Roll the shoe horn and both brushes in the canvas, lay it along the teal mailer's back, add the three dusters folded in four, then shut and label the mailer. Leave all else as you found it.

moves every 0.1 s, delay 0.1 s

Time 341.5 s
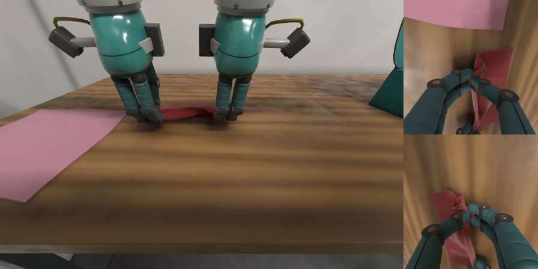C536 R509529304500595530500530405000t500491646i512503647m488504647e582478294 L475527304500596529500471596000t500508646i512495647m488495647e400465291 E500535

hold
R500500502501500499500 L500500502501500500500
R500500504 L500500504502500500500
R500500506502500500500 L500500506503500500500
R500500507504500500500 L500500507504500500500
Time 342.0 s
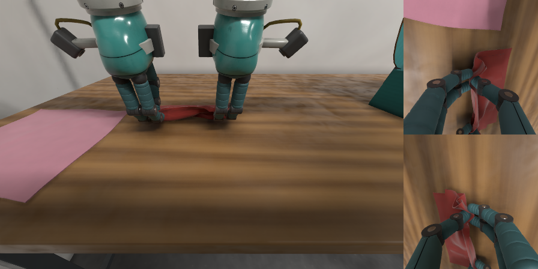C536 R509529305500595531500531405000t500491646i512503647m488504647e582478294 L474527305500595532500468595000t500508646i512495647m488495647e400465291 E500535

R501500508504500500500 L500500508504500500500
R500499507503500500500 L499500508504500500500
R500500506503500500500 L499500506503500500500
R500500505 L500500504502499500500
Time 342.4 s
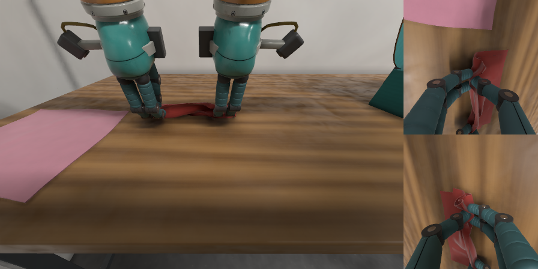C536 R509529308501593537500537407000t500491646i512503647m488504647e582477294 L474527309500593537500463593000t500508646i512495647m488495647e400465290 E500535

R501500503501500500500
hold
hold
hold
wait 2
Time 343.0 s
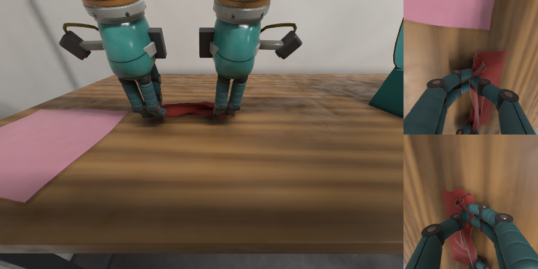C536 R509529309500593537500537407000t500491646i512503647m488504647e582477294 L474527309500593538499462593000t500508646i512495647m488495647e401465291 E500535

R500498500499500500500 L500497501499500500500
R500495501498500500500 L500494503498501500500
R500491503497500500500 L500491504497501500500
R499488503496500500500 L500488505496500500500
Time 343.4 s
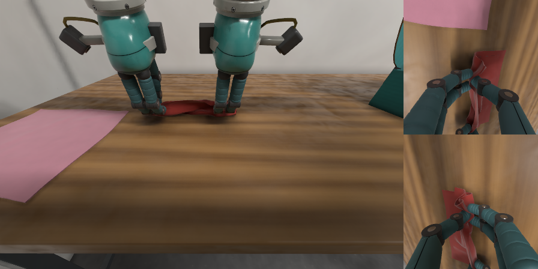C536 R509527310500594535500535406000t500491646i512503647m488504647e582476294 L474525310500594535500465594000t500508646i512495647m488495647e400464290 E500535

R499485503495500501500 L500484505495500500500
R500484503495500501500 L500482505495500500500e500485500
R500483502495500500500 L500482504495500500500
R500482501495500500500 L500482503494500500500
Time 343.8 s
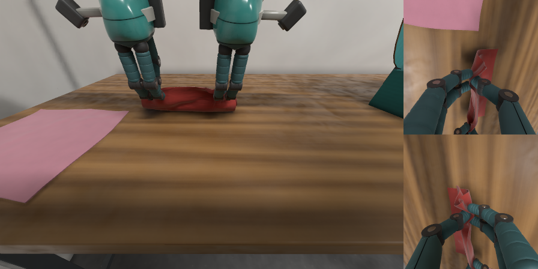C536 R509520311500596528500528404000t500491646i512503647m488504647e582472295 L474517312500596528500472596000t500508646i512495647m488495647e400458290 E500535

R500482500494500500500 L500481501494500500500
R500480499494500500500e499485502 L500479500495500500500
R500478498495500500500e499478502 L500478499495500500500
R500477498495500500500e501474501 L500477498494500500500
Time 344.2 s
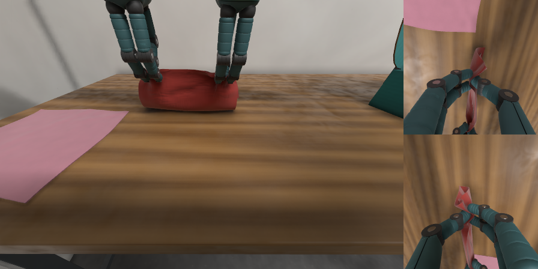C536 R509512310500598520500520402000t500491646i512503647m488504647e582467295 L474510312500598521500479598000t500508646i512495647m488495647e400455290 E500535

R500480497494500500500e499480501 L500480498494500500500
R500484497494500500500 L500484498495500500500
R500491500495500500500 L500491500496500501500
R500495503497500500500 L500495503496500500500
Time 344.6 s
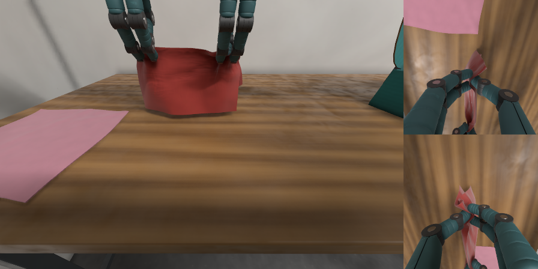C536 R509504309500599511500511401000t500491646i512503647m488504647e582459296 L474501311500599512500488599000t500508646i512495647m488495647e401450291 E500535

R500500505498500500500 L500500506497500500500
R500501507498500500500 L500501507
R500502505 L500501504499500500500
hold
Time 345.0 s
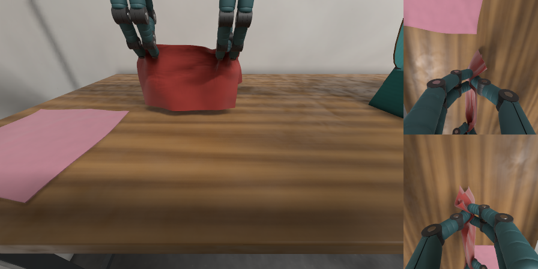C536 R509504312499600509500509400000t500491646i512503647m488504647e581459296 L474501313500600509500491600000t500508646i512495647m488495647e402450291 E500535

R500500500
hold
hold
R500502502 L500502503
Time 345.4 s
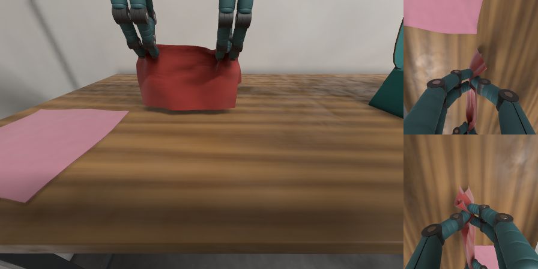C536 R509504312500600509500509400000t500491646i512503647m488504647e581459296 L474501313500600509500491600000t500508646i512495647m488495647e402450291 E500535

R500504505 L500504505
R500506508499500499500 L500507507
R500508511 L500508510499500500500
R500509514499500500500 L500507513
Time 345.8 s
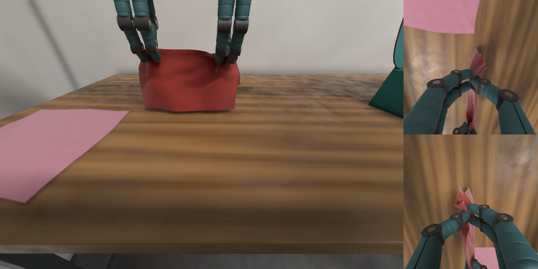C536 R509506315500600508500508400000t500491646i512503647m488504647e580460296 L474504316500600508500492600000t500508646i512495647m488495647e403452291 E500535

R500510516 L501506514499500500500
R500510516499499500500 L501506514
R499510516 L500505515499500500500
R499509517 L500504516
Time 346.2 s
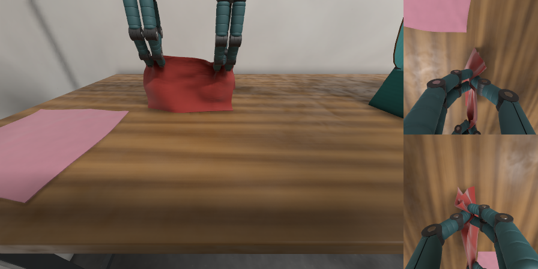C536 R509511322500600506501506400000t500491646i512503647m488504647e578463297 L474506323500600506500494600000t500508646i512495647m488495647e405454293 E500535

R500508517500500500500 L501504516499500500500
R500509517499500500500 L501504515
R499509517 L500505514499500500500
R499508515499500500500 L500504512
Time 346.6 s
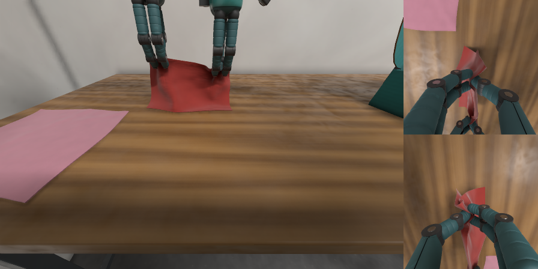C536 R508515330500600505501505400000t500491646i512503647m488504647e576464298 L475508329500600504500496600000t500508646i512495647m488495647e408455294 E500535

R499507513 L500503511
R500505509 L501502508500500500500
R500503506 L501502505
R500501503 L500501503
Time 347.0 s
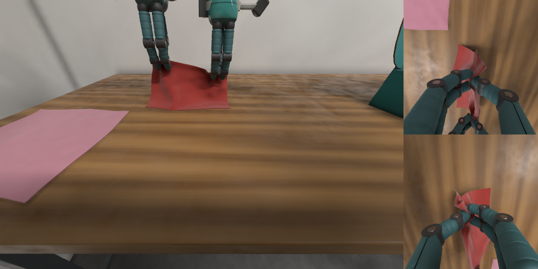C536 R508517334500600504501504400000t500491646i512503647m488504647e574465298 L475509333500600504500496600000t500508646i512495647m488495647e410456295 E500535

R500500501
L500500500
hold
R500500500
R500501500 L500501499501500500500
R500503499502501500500 L500502498503500500500
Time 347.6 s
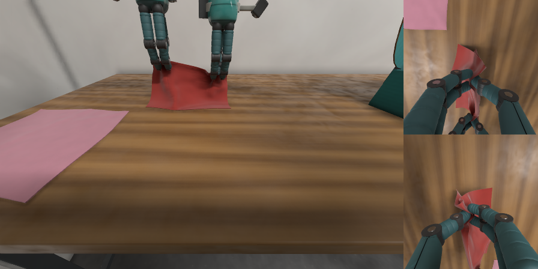C536 R508517334500600504501504400000t500491646i512503647m488504647e574465298 L475509333500600504500496600000t500508646i512495647m488495647e410456295 E500535

R499506498504501500500 L500505497505500500500
R500508497505500500500 L500507495506500500500
R500510495504500500500 L500509493505500500500
R500511493 L500511491505500500500
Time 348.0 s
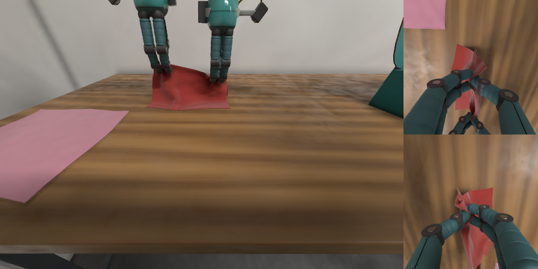C536 R508520333500599510500510401000t500491646i512503647m488504647e576467297 L475512332500599512500488599000t500508646i512495647m488495647e407457294 E500535

R500512492 L500514489504500500500
R500512492 L500515489
R500511495497500501500 L500513492498500500500e498503499
R500510498494500501500 L500511495496500500500
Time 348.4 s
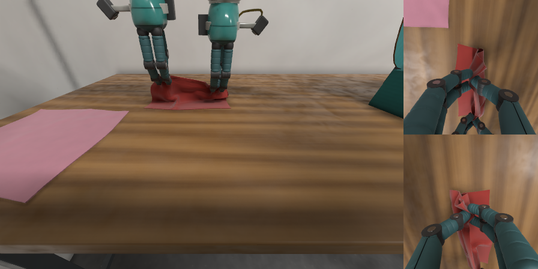C536 R508525330500599510500510401000t500491646i512503647m488504647e577470297 L475518327500599516500484599000t500508646i512495647m488495647e405459293 E500535

R500508500493500500500 L500510497495500500500
R500508500493500500500 L500510497495500500500
R500505500494500500500 L500506498496500500500
R500503500496500500500 L500503500497500500500
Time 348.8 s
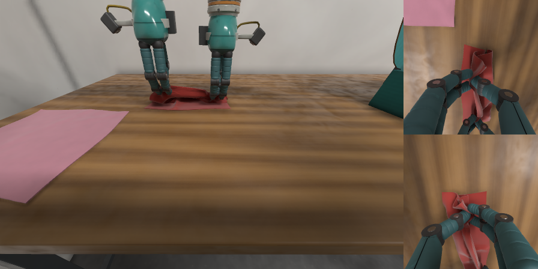C536 R508529330500600500500500400000t500491646i512503647m488504647e575472297 L475522326500600509500491600000t500508646i512495647m488495647e406462293 E500535

L500501500
hold
hold
hold
Rt500521489i500486492m500485492 L500501502499500500500
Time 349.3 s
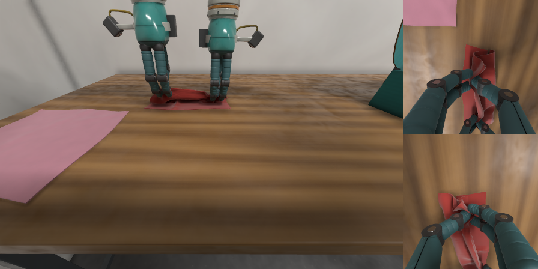C536 R508529330500600498500498400000t500491646i512503647m488504647e574473297 L475523326500600507500493600000t500508646i512495647m488495647e406462293 E500535

R501500502t500504495i500503497m500502497 L500501504
R502499503t500484500i500517500m500518500 L500500506498500500500
R502498503t500477500i500523500m500524500 L500500507498500500500
R501498503t500473501i500524501m500526500 L501500508498500500500
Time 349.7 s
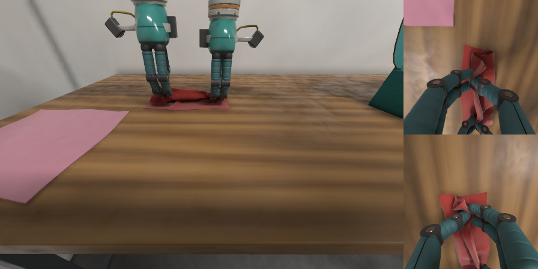C536 R509529330500600498500498400008t500486644i512510645m488512646e574472297 L475523328500600504500496600000t500508646i512495647m488495647e407462294 E500535

R501498504500500499500t500485500i500518500m500516500 L501501508498500500500
R501498504t500495500i500510500 L500501508498500500500
R502499503m500502500 L500500507498500500500
R502499502 L501500506
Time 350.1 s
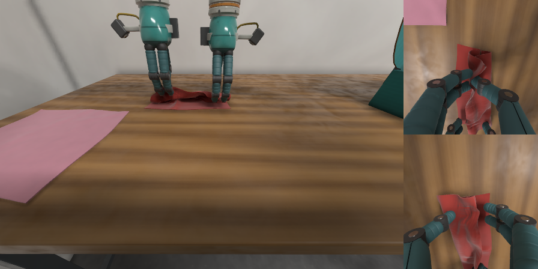C536 R509528332501600498500498400048t500466645i512531646m488532646e574472297 L475523331500600501500499600000t500508646i512495647m488495647e410463295 E500535

R501499502 L501500504499500500500
L500500502
L499500501
hold
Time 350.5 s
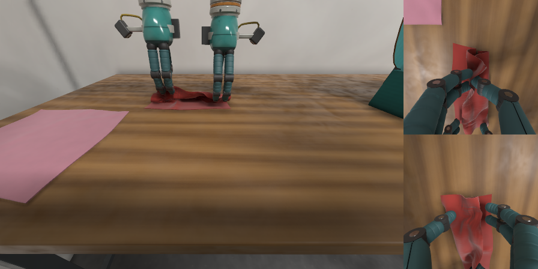C536 R510528333500600498499498400048t500467645i512532646m488532646e574472297 L475523333500600500500500600000t500508646i512495647m488495647e411463295 E500535

hold
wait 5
R502500501t500495500i500505500m500505500
R503501502
R503502503501500500500
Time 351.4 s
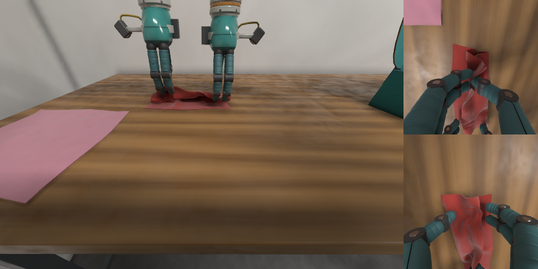C536 R510528333501600498500498400051t500465645i512533646m488534646e574472297 L475523333500600500500500600000t500508646i512495647m488495647e411463295 E500535

R503502504
R503503502
R502505501
R500505500
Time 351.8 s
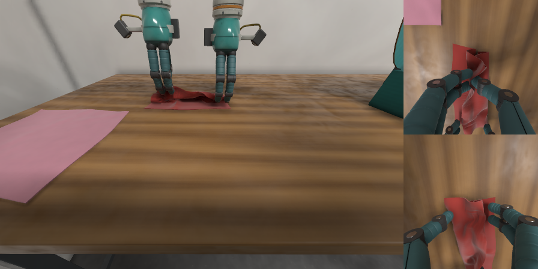C536 R511529334500600499500499400057t500462645i512536646m488537646e575472297 L475523333500600500500500600000t500508646i512495647m488495647e411463295 E500535

R499504500
hold
hold
hold
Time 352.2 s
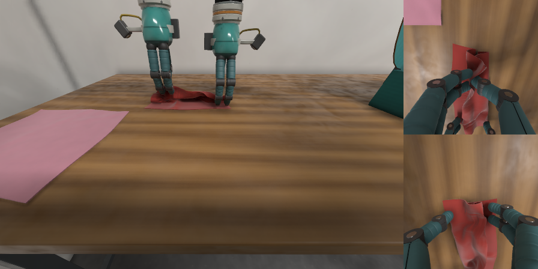C536 R511531334501600499500499400057t500462645i512536646m488537646e575473297 L475523333500600500500500600000t500508646i512495647m488495647e411463295 E500535

hold
R500501500
hold
R500501500
R500501500
R500502500
hold
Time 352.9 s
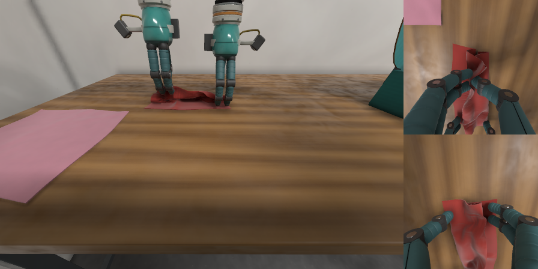C536 R511531334501600499500499400057t500462645i512536646m488537646e575473297 L475523333500600500500500600000t500508646i512495647m488495647e411463295 E500535

hold
hold
R500500500t500491500i500509500m500509500
R500501500t500483500i500517500m500517500
Rt500477500i500524500m500523500
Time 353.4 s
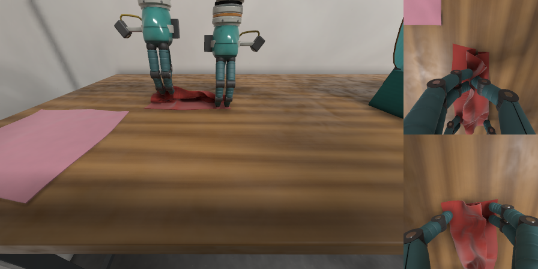C536 R511532334501600499500499400071t500455645i512543647m488543646e575473297 L475523333500600500500500600000t500508646i512495647m488495647e411463295 E500535

R500501500t500472500i500527500m500523501
R500502500t500475499m500520500
Rt500483498i500512500
R501501500t500490497
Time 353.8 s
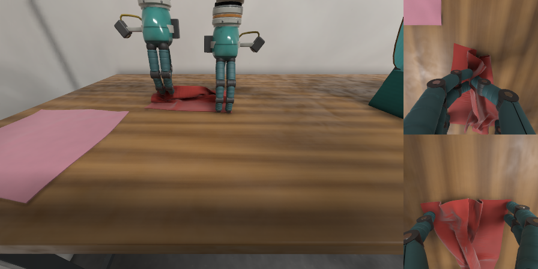C536 R511532334500600499500499400126t500425645i512569647m488569647e575473297 L475523333500600500500500600000t500508646i512495647m488495647e411463295 E500535

Rt500496498m500503500
Rt500498499m500502500
Rt500504502
R499501500t500506502
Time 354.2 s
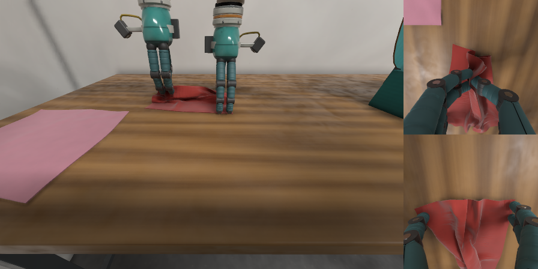C536 R512532334501600499500499400126t500422644i512571647m488572647e575473297 L475523332500600500500500600000t500508646i512495647m488495647e411463295 E500535

Ri500499500
R500501500t500506502i500498501m500497501
Rt500509503i500494502m500493502
Rt500512504i500492503m500491503
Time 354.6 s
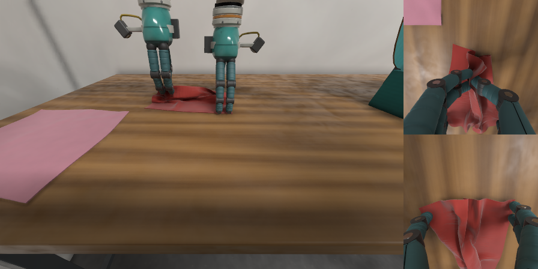C536 R511532334500600499500499400126t500428646i512570647m488571647e575474297 L475523333500600500500500600000t500508646i512495647m488495647e411463295 E500535

Rt500509503i500493502m500493502
hold
Rt500502500i500498500m500498500
R500502500t500501500i500500499m500500499
Rt500499499i500501499m500501499
R501501499
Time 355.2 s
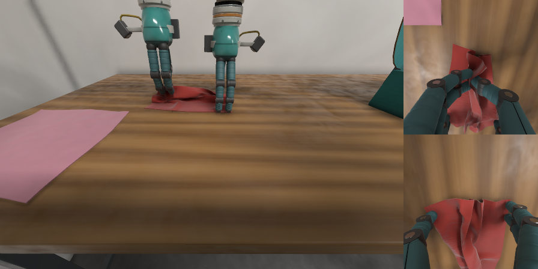C536 R511532334500600499500499400115t500434647i512565648m488566648e575473297 L475524333500600500500500600000t500508646i512495647m488495647e411463295 E500535

hold
R500501500i500500499
hold
Rt500500499
hold
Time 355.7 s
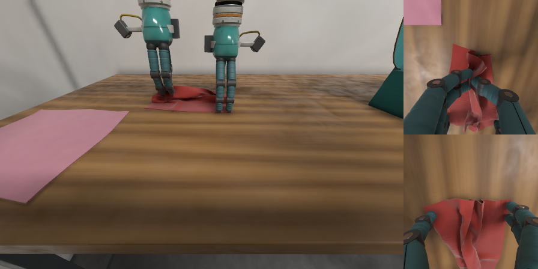C536 R511532334501600499500499400117t500432646i512566647m488567647e575473297 L475523333500600500500500600000t500508646i512495647m488495647e411463295 E500535

hold
R500501500m500500499
hold
hold
R500501500m500499500
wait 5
R500498500
R500495500
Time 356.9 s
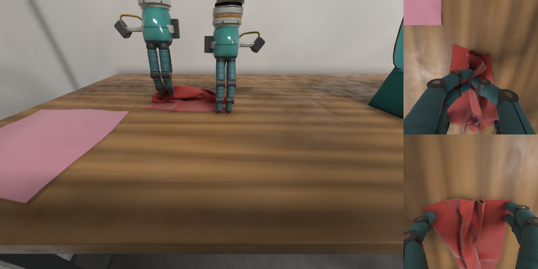C536 R511532334501600499500499400117t500432645i512566647m488566647e575473297 L475523333500600500500500600000t500508646i512495647m488495647e411463295 E500535

R500493500
R500493500t500496500i500505500m500505500
R500496500
hold
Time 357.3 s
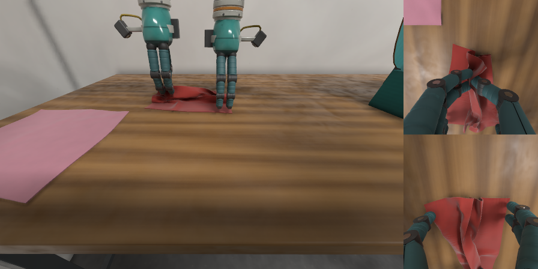C536 R511529334500600499500499400121t500430645i512568647m488568647e575472297 L475523333500600500500500600000t500508646i512495647m488495647e411463295 E500535

hold
R500500500
Rt500506500i500496500m500496500
R499499500500499501500t500513500i500488500m500488500
R498499501m500488500
R498498502t500509500i500489500m500489500
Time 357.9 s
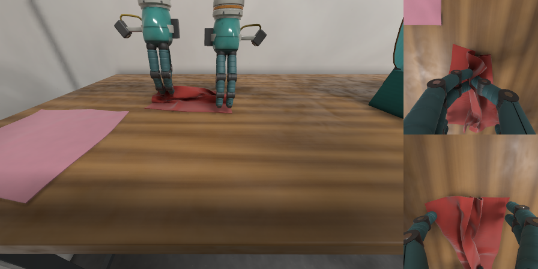C536 R511529334500600499500499400105t500439646i512561647m488561647e575472297 L475523333500600500500500600000t500508646i512495647m488495647e411463295 E500535

R497497502499500500500t500505500i500489500m500489500
R497498501t500504500i500489500m500489500
R498499501t500505500i500489500m500489500
R499499501t500506500i500489500m500489500
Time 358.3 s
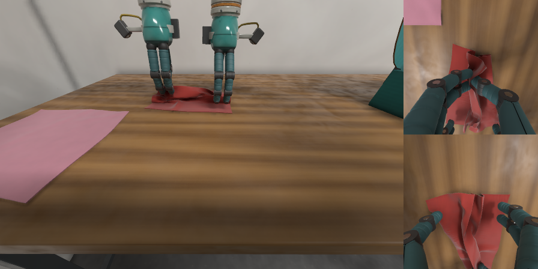C536 R510528335500600498500498400087t500445646i512549647m488549647e573472297 L475523333500600500500500600000t500508646i512495647m488495647e411463295 E500535

Rt500508500i500489500m500489500
Rt500508500i500496500m500495500
Rt500509500i500495500m500496500
Rt500509500m500498500
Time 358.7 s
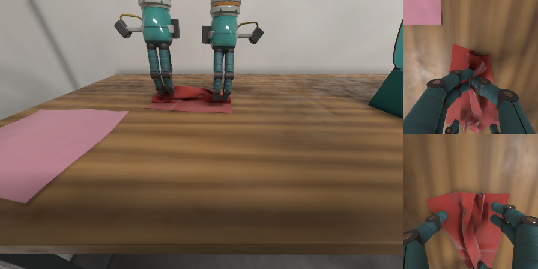C536 R510528335500600498500498400070t500454646i512541647m488540647e573472297 L475523333500600500500500600000t500508646i512495647m488495647e411463295 E500535

Rt500499500m500497500
Rt500508499i500490499m500490499
Rt500502500i500499500m500499500
Rt500512499i500493499m500494499
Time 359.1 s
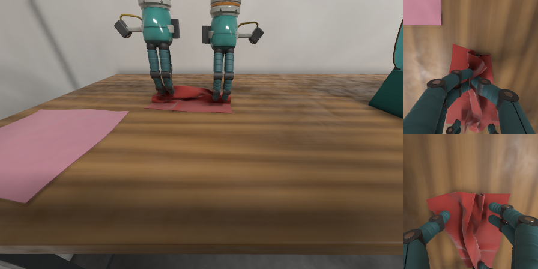C536 R510528335500600498500498400057t500460645i512534647m488534646e573472297 L475523333500600500500500600000t500508646i512495647m488495647e411463295 E500535

Rt500501500i500504500m500504500
Rt500499500
hold
hold
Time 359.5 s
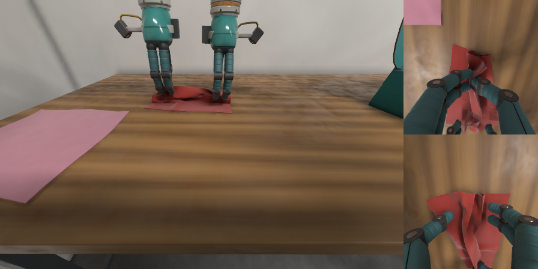C536 R510528335500600498500498400059t500461645i512537647m488537646e573472297 L475523333500600500500500600000t500508646i512495647m488495647e411463295 E500535

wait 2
R500503500
R500506500
R501508500
R501507500
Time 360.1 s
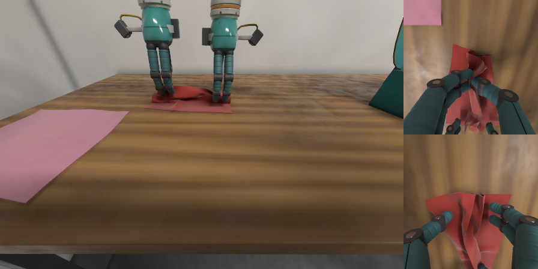C536 R510529335500600498500498400060t500461645i512538647m488538646e573473297 L475523333500600500500500600000t500508646i512495647m488495647e411463295 E500535

R501505500
hold
hold
hold
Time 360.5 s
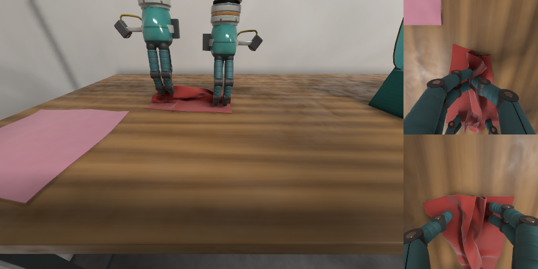C536 R510531335500600498500498400060t500461645i512538647m488538646e573473297 L475523333500600500500500600000t500508646i512495647m488495647e411463295 E500535

hold
R500501500
hold
R499502499
hold
R500502500
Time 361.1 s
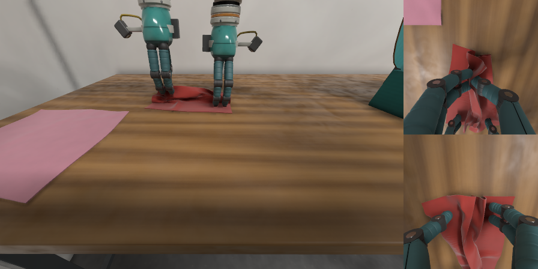C536 R510532335500600498500498400060t500460645i512538647m488538646e573474297 L475523333500600500500500600000t500508646i512495647m488495647e411463295 E500535

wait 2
Rt500496500i500504500m500504500
Rt500485500i500513500m500513500
R500501500t500475499i500521500m500521500
Rt500466497i500528499m500524500
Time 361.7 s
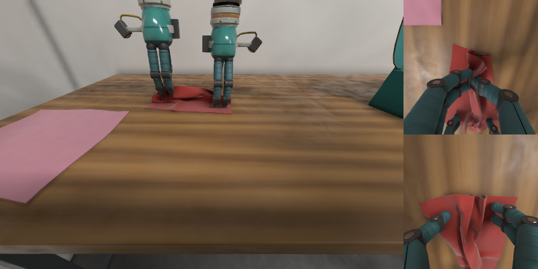C536 R510532335500600498500498400074t500454646i512544647m488544647e573474297 L475523333500600500500500600000t500508646i512495647m488495647e411463295 E500535

Rt500470495i500525498
Ri500517499m500513500
Rt500496500i500505500
R500500500t500505503i500499501
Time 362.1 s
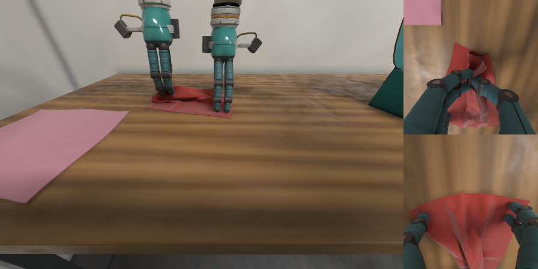C536 R510532335500600498500498400126t500421642i512573646m488568647e573474297 L475523332500600500500500600000t500508646i512495647m488495647e411463295 E500535

R500501500t500508504i500496501
Rt500507503
R500502500
Rt500506502i500498501m500498501
R499502499t500509503i500495502m500495502
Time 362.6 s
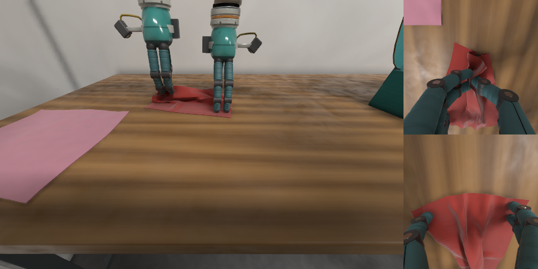C536 R510532335500600498500498400125t500427645i512569647m488569647e573474297 L475523333500600500500500600000t500508646i512495647m488495647e411463295 E500535

Rt500514503i500491502m500491502
R499501499t500513503i500491502
R499502499
Rt500506501
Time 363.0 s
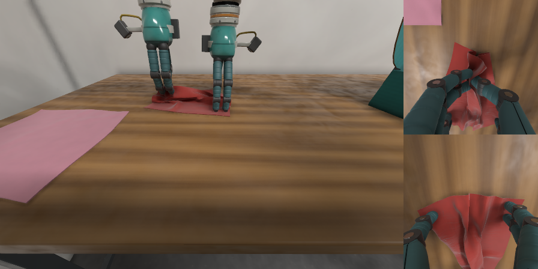C536 R510532335499600499500499400108t500436647i512562648m488562649e573474297 L475524333500600500500500600000t500508646i512495647m488495647e411463295 E500535

R499502498t500503500i500500499m500500499
Rt500500499i500501499m500502499
R499502499m500502499
R498501499t500500499i500501499m500501499
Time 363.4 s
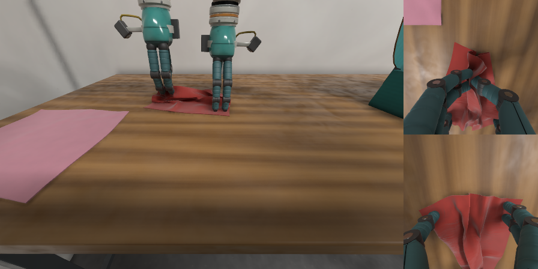C536 R509532334500600499500499400108t500437647i512562648m488562648e573474297 L475523333500600500500500600000t500508646i512495647m488495647e411463295 E500535

R498501499500500500500
hold
hold
R499501499
hold
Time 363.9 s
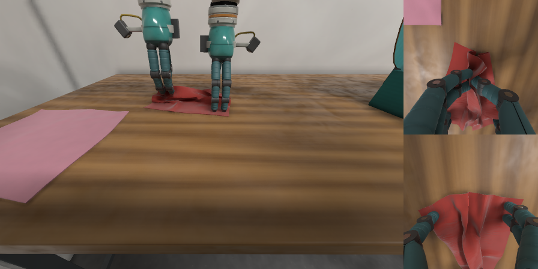C536 R509532334500600499500499400108t500437646i512562647m488562647e573474297 L475523333500600500500500600000t500508646i512495647m488495647e411463295 E500535

R498501499
hold
R499501500
hold
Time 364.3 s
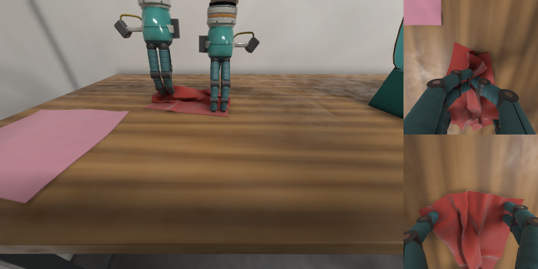C536 R508532334500600499500499400108t500437646i512562647m488562647e572474297 L475523333500600500500500600000t500508646i512495647m488495647e411463295 E500535

R499501500
hold
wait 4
R500497500 L500499500
R500493500 L500497500
